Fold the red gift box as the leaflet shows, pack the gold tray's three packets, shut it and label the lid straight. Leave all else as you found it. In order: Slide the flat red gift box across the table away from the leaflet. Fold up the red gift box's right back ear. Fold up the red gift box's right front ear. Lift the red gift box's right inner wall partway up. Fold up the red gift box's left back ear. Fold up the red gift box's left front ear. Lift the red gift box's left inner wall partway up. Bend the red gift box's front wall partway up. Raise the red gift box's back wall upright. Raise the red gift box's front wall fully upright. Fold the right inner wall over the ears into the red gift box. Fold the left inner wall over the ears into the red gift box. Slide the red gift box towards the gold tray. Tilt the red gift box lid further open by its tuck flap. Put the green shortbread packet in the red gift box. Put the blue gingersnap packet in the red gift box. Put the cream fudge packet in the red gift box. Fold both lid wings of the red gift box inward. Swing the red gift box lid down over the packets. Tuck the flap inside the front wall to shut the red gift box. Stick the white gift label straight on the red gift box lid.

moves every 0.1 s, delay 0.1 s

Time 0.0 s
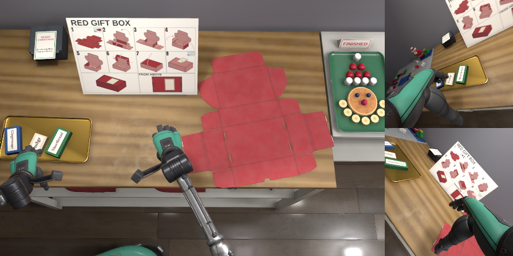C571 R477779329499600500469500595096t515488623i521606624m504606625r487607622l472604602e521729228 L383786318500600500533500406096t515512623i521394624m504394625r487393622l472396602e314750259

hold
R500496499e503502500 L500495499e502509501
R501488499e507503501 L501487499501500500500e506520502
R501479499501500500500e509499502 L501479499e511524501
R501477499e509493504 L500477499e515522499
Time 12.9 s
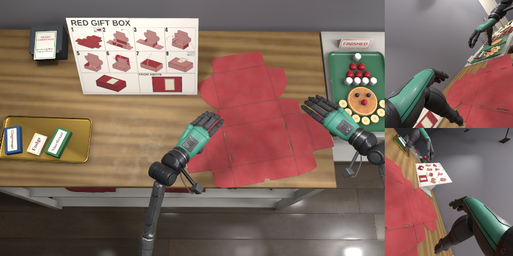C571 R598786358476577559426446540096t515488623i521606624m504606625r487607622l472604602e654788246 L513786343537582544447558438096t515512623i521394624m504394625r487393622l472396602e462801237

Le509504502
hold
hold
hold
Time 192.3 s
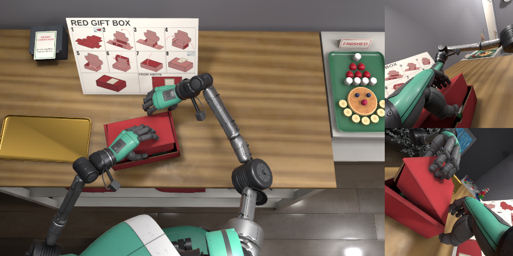C571 R470811373478597502404479479055t515511625i521582625m504582625r487583621l473585609e544782308 L465797337557580516451549428057t515489624i521417626m504417625r488417621l472415609e383812252

Li500501499m501501500
Lt498498500
L501500499499500500500
Ri500501501 L501499498498497502500m500502500
Ri500502501 L501499496498493504500
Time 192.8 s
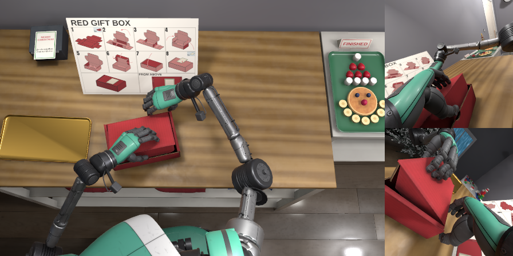C571 R471811373478597502404479479055t515511625i521581625m504582625r487583621l473585609e544782308 L465798337557580516452549427058t514490624i521417625m504416625r488417621l472415609e383813251

L502498495498490505500t499497500i499502501
L502498494497489505500m500503500
Ri500499500 L503500494495490508500m500504500
L504502494493491511500t501500500i500501500
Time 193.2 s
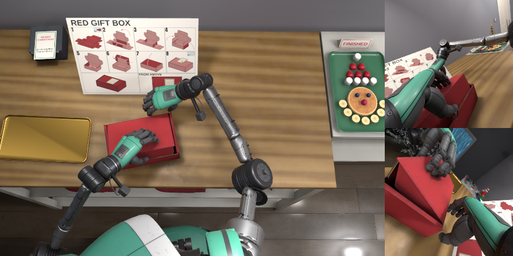C571 R471811373478597503405479479056t515511625i521583626m504582625r487583621l473585609e544782308 L465797335549585521459543419055t513487624i521418626m504417626r488417621l472415609e386814251

L504503495492491513500t501501500m500503499
L504504495492491513500
L503505496492493514500t501501500i500499500m500503499
L503505496491496515500
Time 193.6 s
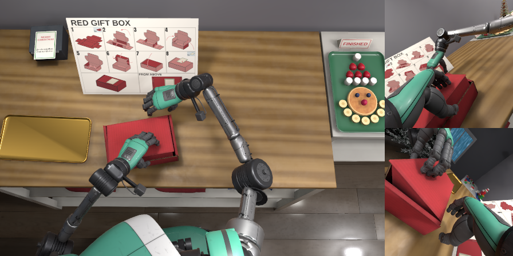C571 R471811373478597503405479479056t515511625i521582626m504582625r487583621l473585609e544782308 L466799332530594517464527411054t514488624i521419626m504419625r488417621l472415609e391813258

L503506497491498516500
L504507498491498515500
L503508499493498511500m500500501
R500499501 L502508499495499508500
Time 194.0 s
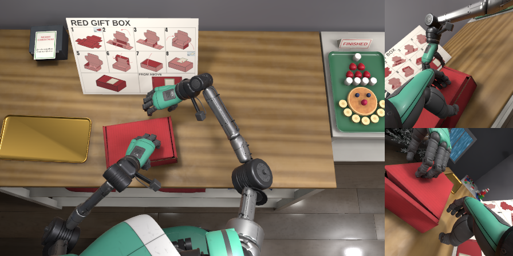C571 R471811373478597503404479479056t515511625i521582626m504582625r487583621l473585609e544782308 L467802331509599506464509407055t515488624i521418626m504419624r488417621l472415609e396809269

R501498505 L500506499497500504500
R502497510500501500500 L500502499
R502498509
Lm500500501
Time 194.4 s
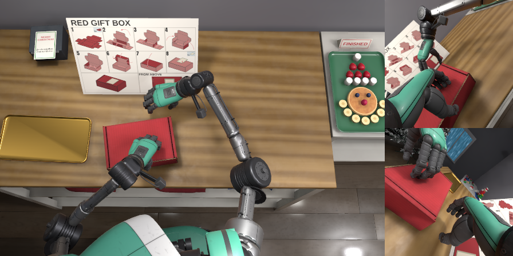C571 R471810375478597503404479480056t515511625i521582626m504582625r487583621l473585609e543781309 L467803330504600503464504407055t515488624i521418626m504418625r488417621l472415609e398808271

hold
hold
L500502500m500499500
L500504500
Lm500499499
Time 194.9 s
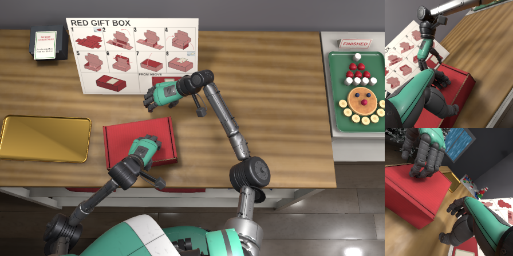C571 R471810376478597503404479480056t515511625i521582626m504582625r487583621l473585609e542780310 L467804330504600503464504407055t515488624i521418626m504418626r488417621l472415609e398808271

hold
hold
hold
R505492502 L500494500m500499501e497494507
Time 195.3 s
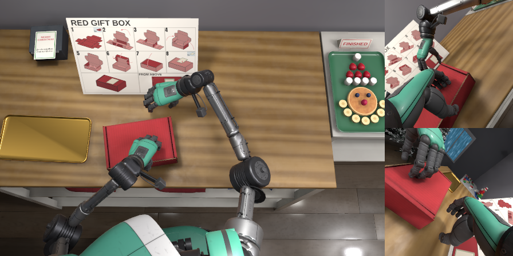C571 R471810376478597503404479480056t515511625i521582626m504582625r487583621l473585609e542780309 L467804330504600503464504407055t515488624i521418626m504418624r488417621l472415609e398808271

R509484504 L500487500e494488514
R511479506 L500482500e497487515
R511479505 L500482500m500501500
R511479505 L500482500
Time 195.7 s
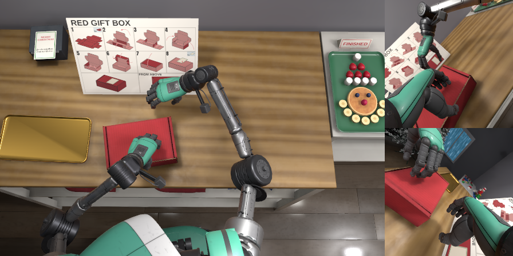C571 R475804377478597503404479480056t515511625i521582626m504582625r487583621l473585609e543778310 L467799330504600502464504407056t515488624i521418626m504417625r488417621l472415609e396805275

R510480504 L500484500e500490512
R506487503 L500490500e497491509
L500496500
hold
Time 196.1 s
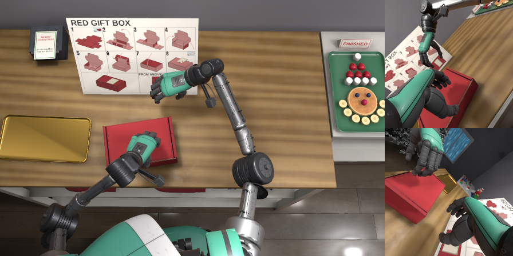C571 R478798379478597503404479480056t515511625i521582626m504582625r487583621l473585609e544774312 L467794330504600502464504407055t515488624i521418626m504418625r488417621l472415609e396802279

hold
R500500499
B500505498
B500514496
B500526492
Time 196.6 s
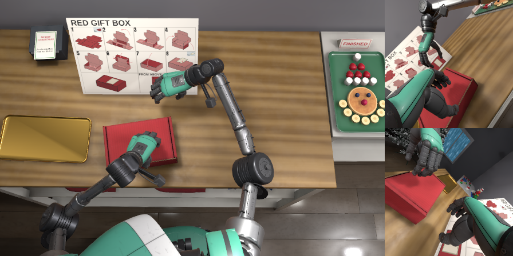C571 R478798379478597503404479480056t515511625i521582626m504582625r487583621l473585609e543774312 L467794330504600502463504407055t515488624i521418626m504418625r488417621l472415609e396801279

B500536489
B500546486
B500553484
B500559482
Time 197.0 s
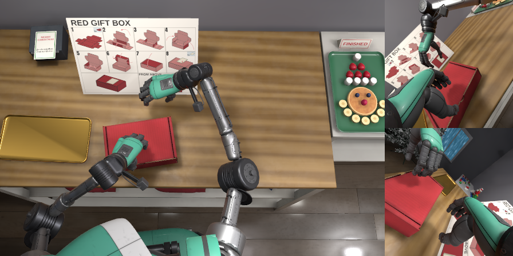C571 R467798376478597503404479484056t515511625i521582626m504582625r487583621l473585609e532774308 L454794328504600502460504408055t515488624i521418626m504418625r488417621l472415609e384801279

B500562481
B501565480
B501565480
B501564481
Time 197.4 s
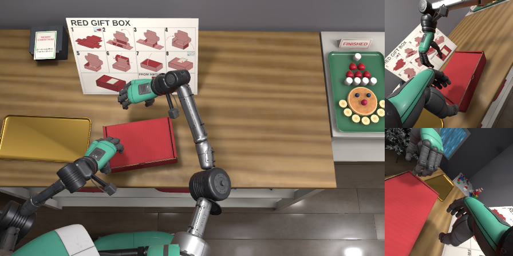C571 R450798373478597505403479489056t515511625i521582626m504582625r487583621l473585609e512774301 L434794326505600502455504411055t515488624i521418626m504418625r488417621l472415609e362801281

B500560482
B500555483
B500547485
B500539488
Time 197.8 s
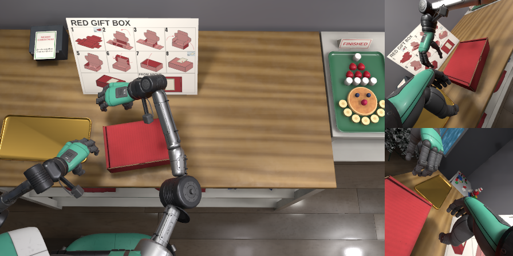C571 R433798371479598506402479494056t515511625i521582626m504582625r487583621l473585609e491774296 L415794325505600502451504413055t515488624i521418626m504418625r488417621l472415609e341801283

R502500500500500500500 B500529491
B500519494
R503500500
hold
